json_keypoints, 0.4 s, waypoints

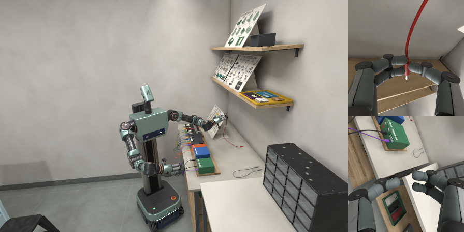R 650 -71 1014, 5 88 -46, 56 36 75, 20, tips 0 -19 130, 12 18 130, -12 18 130. L 402 626 1164, 5 98 22, -94 12 -31, 2, tips 0 12 129, 12 -6 130, -12 -8 131. Base. Camera 1522 -594 1800, -81 47 -35, 53 84 -8
{"right": {"points": [644.2, -176.9, 1069.5, 638.7, -77.8, 999.1, 660.8, -63.6, 1028.6], "thumb": [0.0, -18.8, 129.7], "index": [11.5, 17.7, 130.3], "middle": [-11.5, 17.9, 130.3]}, "left": {"points": [395.3, 509.2, 1138.4, 391.1, 627.5, 1160.7, 412.1, 624.9, 1167.7], "thumb": [0.0, 12.2, 129.1], "index": [11.5, -6.3, 129.9], "middle": [-11.5, -8.1, 130.8]}, "base": [0.0, 0.0, 0.000]}

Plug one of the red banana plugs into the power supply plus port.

{"right": {"points": [639.3, -179.3, 1066.2, 636.2, -77.4, 999.9, 661.0, -65.7, 1028.4], "thumb": [0.0, -18.8, 129.8], "index": [11.5, 18.1, 130.7], "middle": [-11.5, 18.0, 130.3]}, "left": {"points": [383.5, 487.2, 1196.1, 370.9, 602.0, 1230.4, 390.0, 600.7, 1236.0], "thumb": [0.0, 1.9, 123.0], "index": [11.5, 2.3, 125.0], "middle": [-11.5, 2.9, 124.8]}, "base": [0.4, 0.3, -0.001]}
